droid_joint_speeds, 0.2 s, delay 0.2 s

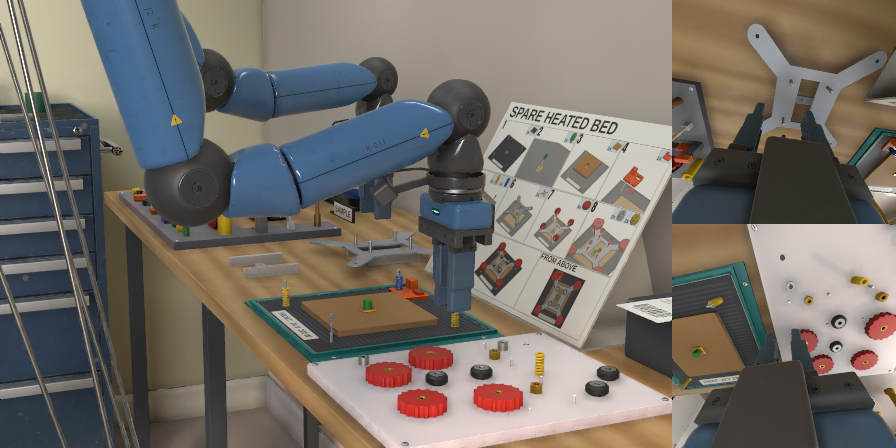R joints 4 8 100 1 -108 -3, 482 -240 67, 0 1 -100, 0 -100 -1, 22. L joints 9 34 61 0 -95 -10, 628 307 68, 0 0 -100, -2 -100 0, 54. Torso joints 727. Base. Camera -97 -1289 405, 37 91 -20, 93 -38 0

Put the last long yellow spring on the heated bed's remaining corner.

[0.37, 0.31, -0.44, 0.00, 0.13, -0.37, 0.76, 0.00, 0.00, 0.00, 0.00, 0.00, 0.00, 0.43, 0.000, 0.000, 0.000, 0.00]
